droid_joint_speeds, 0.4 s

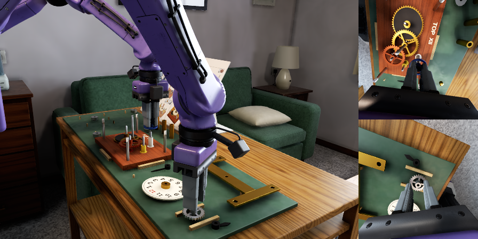R joints 150 37 -8 114 121 42 63, 424 -394 851, 0 0 -100, -86 -50 0, 26. L joints 125 -12 39 77 -12 -66 -20, 504 -52 902, 0 0 -100, 100 1 0, 13. Torso joints 714. Base. Camera 109 -820 1179, 52 80 -30, 84 -54 3

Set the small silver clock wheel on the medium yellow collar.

[-0.08, 0.01, 0.02, -0.03, -0.01, -0.05, 0.04, 0.72, -0.03, -0.01, -0.02, 0.00, -0.02, 0.04, -0.01, 1.00, 0.000, 0.000, 0.000, 0.000]
